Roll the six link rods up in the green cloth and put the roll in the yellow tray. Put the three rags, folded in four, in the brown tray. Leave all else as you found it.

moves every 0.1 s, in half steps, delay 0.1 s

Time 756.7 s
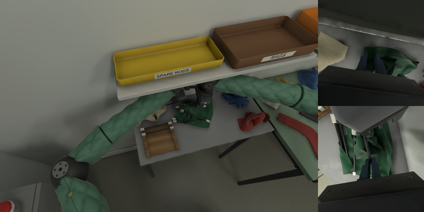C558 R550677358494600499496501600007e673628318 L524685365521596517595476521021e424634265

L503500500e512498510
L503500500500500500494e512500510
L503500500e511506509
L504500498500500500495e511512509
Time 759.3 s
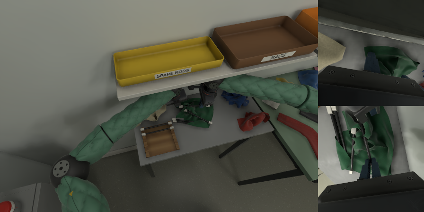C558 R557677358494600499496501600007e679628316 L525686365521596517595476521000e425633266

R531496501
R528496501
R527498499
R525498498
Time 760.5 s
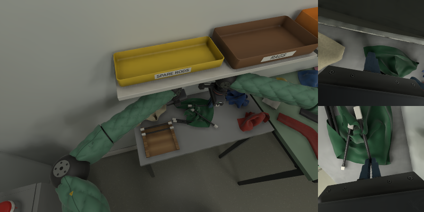C558 R568677358494600499496501600007e688629312 L525686366521596517595476521000e425633266

hold
hold
R497496497
hold
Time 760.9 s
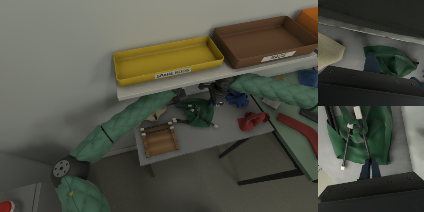C558 R568677358494600499496501600007e688629312 L525686366521596517595476521000e425633266

hold
hold
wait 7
R504498498
R508500499
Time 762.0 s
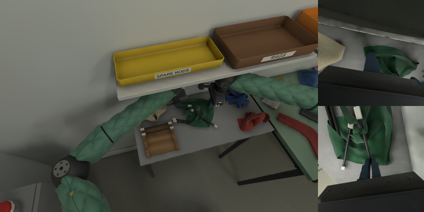C558 R567677358494600499496501600007e688629312 L525686366521596517595476521000e425633266

R511500499
R513498498
R515498497e504498498
R517500499e505498497
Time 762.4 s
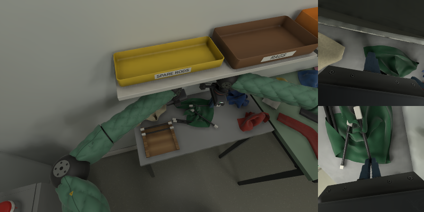C558 R570677358494600499496501600007e689629311 L525686366521596517595476521000e425633266

R517500499e507508498 Le507516504
R517498499e505510497
R518504497e505514497
R517496499e504504498
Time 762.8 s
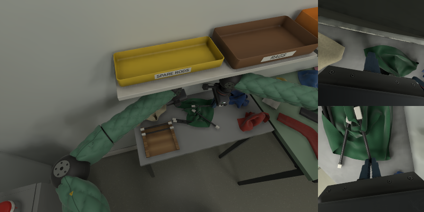C558 R574678358494600499496501600007e693629309 L525686366521596517595476521000e425633266

R515500497
R514498499
R510494501
R508496499
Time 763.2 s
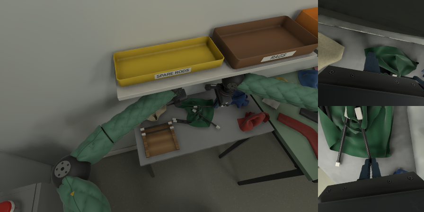C558 R577679359494600499496501600007e695629308 L525686366521596517595476521000e425635266

hold
R504496498
hold
hold
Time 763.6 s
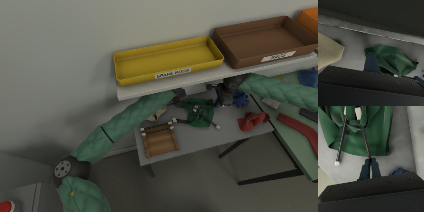C558 R577679359494600499496501600007e696629308 L526686366521596517595476521000e425635266

hold
hold
hold
hold
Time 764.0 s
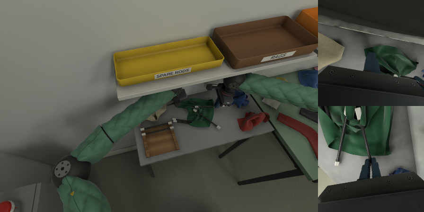C558 R578679359494600499496501600007e696629308 L526686366521596517595476521000e425635266

hold
hold
hold
R501494498
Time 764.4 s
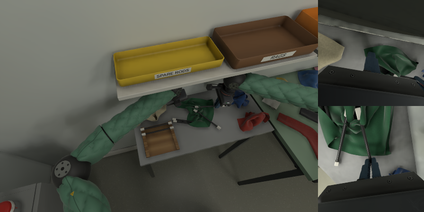C558 R578679359494600499496501600007e696629308 L526686366521596517595476521000e425635266

R505494497
R508494497
R510492498 L496506499502500501500
R511492496
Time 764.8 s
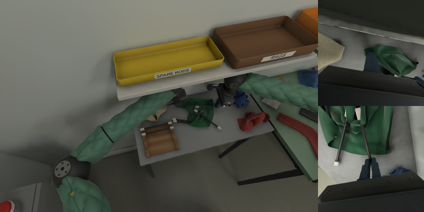C558 R578679358494600499496501600007e697629307 L526686366521596517595476521000e425635266

R512492495
R514492496
R515492497 L494506498
R517492496
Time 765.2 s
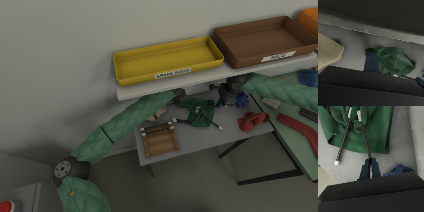C558 R581678358494600499497501600007e699629306 L526686366521596517595475520000e425635266

R515492495
R514492496
R513492498
R511492496
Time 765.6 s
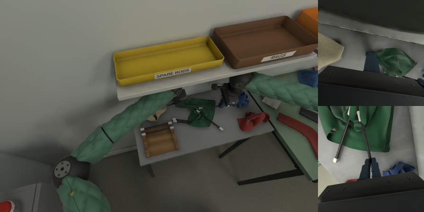C558 R583678358494600499497501600007e701629305 L526686365521596517595475520000e425635266

R508492497
hold
R504494498
hold
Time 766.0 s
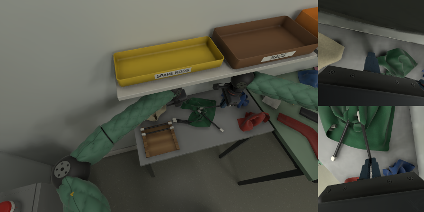C558 R585677357494600499497501600007e702629304 L526686365521596517595475521000e425635266

hold
hold
hold
R497498497
hold
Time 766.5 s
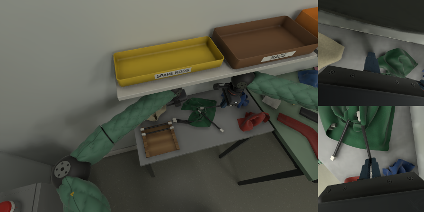C558 R585677357494600499496501600007e702629304 L526686365521596517595476521000e425635266

hold
hold
L497496497500504503510
L498488493502508504513
R498496499 L501480490503510505500
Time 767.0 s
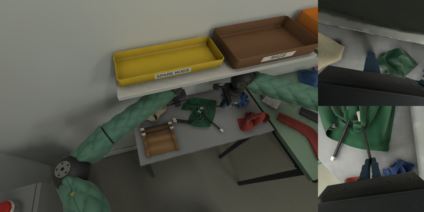C558 R585677357494600499496501600007e702629304 L526686365521596517595476519010e425634266

L502474489503512505507
L504474490502514507500
L504480490502516507503
L504486490500518506500
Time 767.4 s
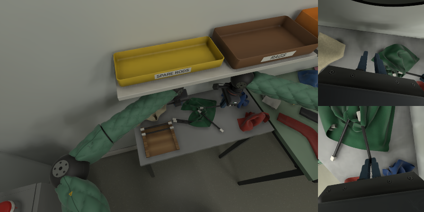C558 R585677357494600499496501600007e702629304 L526682364518597517598480510023e425631267

L504490490500520506500
L504494493502522507500
L505494491502526507505
L505494491502528507500e515494513
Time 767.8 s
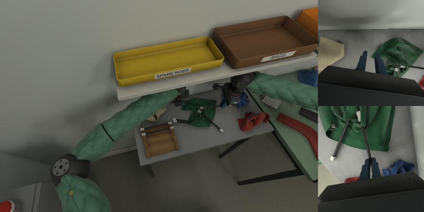C558 R585677358494600499496501600007e702629304 L527680362516598515599484497023e426630267

Re489502506 L507494492502530507503
L507494492502534507500
L507492492499536507503
L508496491501538508500
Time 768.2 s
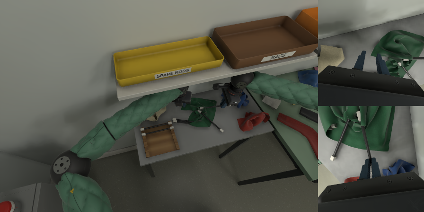C558 R585677357494600499496501600007e702628304 L528680361514598513595490472034e428628269

L511494494501538508500
L508494494501540508500
L508496494501540508505
L508496494501540508500
